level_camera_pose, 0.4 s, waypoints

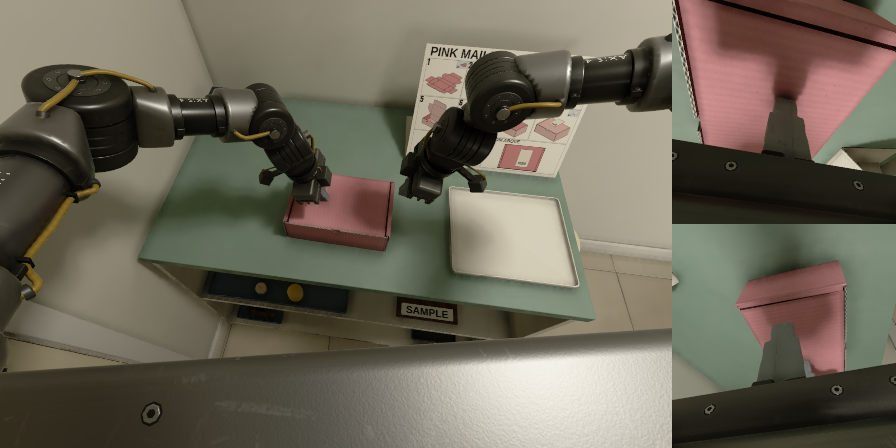R 146 558 400, -22 95 21, -21 16 -96, 0. L -30 640 441, 28 95 14, 12 -17 98, 0. Base. Camera 730, 0 87 49, 100 0 0
R537640350478595521479516404000 L492660360528595514512483598000 B500500500

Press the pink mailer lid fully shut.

R537639350478595521479517404000 L484646362528595513512483598000 B501500500
